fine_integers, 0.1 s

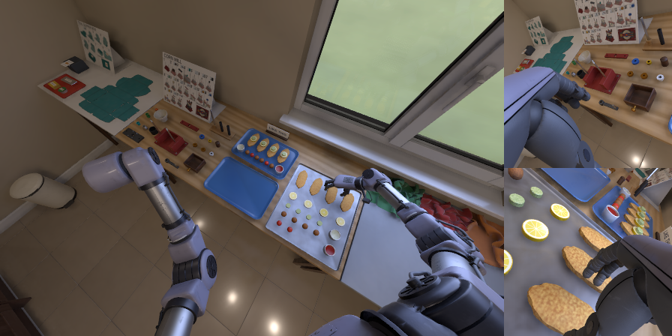R 328 -569 58, 0 0 -100, 81 59 0, 68, tips 15 6 124, 24 89 126, 5 88 125, -11 40 66, -27 37 60. L 608 166 390, 0 0 -100, -100 0 0, 96, tips 15 12 123, 26 -105 124, 5 -106 125, -16 -106 122, -40 -102 103. Base. Camera 219 -28 913, 44 -20 -88, -42 -91 0
32807,-56927,5843,-14157,-28018,-33,6761,1534,577,12438,2431,8884,12579,500,8793,12528,-1129,4003,6636,-2699,3737,5960,60800,16559,39033,-22213,22210,1,9600,1501,1196,12309,2592,-10541,12444,500,-10617,12530,-1612,-10633,12168,-3972,-10201,10319,0,0,0

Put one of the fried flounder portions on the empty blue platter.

32360,-56940,4143,-14149,-28023,-16,6362,1534,677,12438,2431,8884,12479,500,8692,12528,-1129,4003,6536,-2699,3837,5960,60796,16554,39033,-22213,22214,-1,9600,1500,1195,12309,2592,-10541,12444,500,-10617,12531,-1611,-10633,12168,-3972,-10201,10319,1,-2,0
